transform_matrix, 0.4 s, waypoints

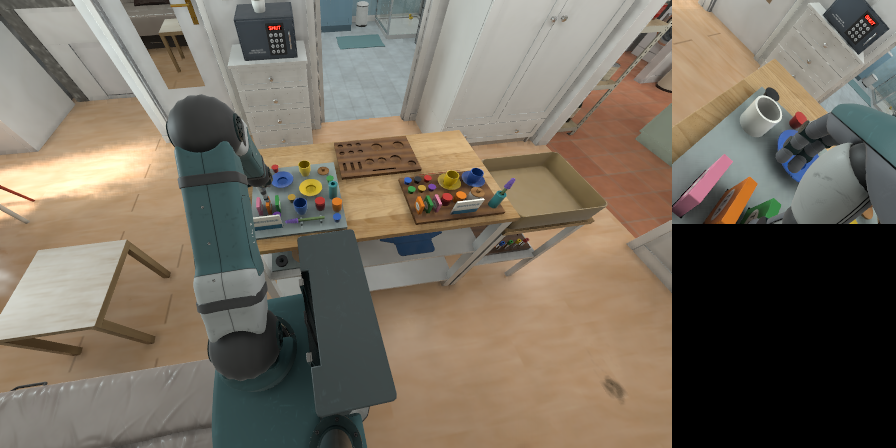R 75 -583 915, 0 -2 -100, 0 -100 2, 58, tips 15 11 124, 21 83 125, 4 84 125. Base. Head -100 56. Camera -73 102 1641, -10 -56 -82, -98 18 0
matrix: 1.000 0.001 -0.001 0.075 0.001 -1.000 -0.018 -0.583 -0.001 0.018 -1.000 0.915; gripper: 0.058; thumb: 0.015 0.011 0.124; index: 0.021 0.083 0.125; middle: 0.004 0.084 0.125
base: 0.000 0.000 0.000
head: -1.750 0.969

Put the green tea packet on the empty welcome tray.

matrix: 0.999 -0.042 -0.004 0.047 -0.042 -0.999 -0.017 -0.576 -0.003 0.018 -1.000 0.870; thumb: 0.015 0.010 0.124
